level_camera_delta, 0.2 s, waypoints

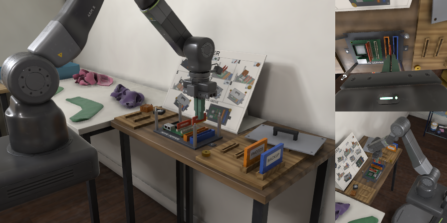R 99 356 991, 0 100 -1, 68 -1 -73, 2. Base. Camera 446, -1 32 95, 100 2 0

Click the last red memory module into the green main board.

R475509530501504500498 B500500500
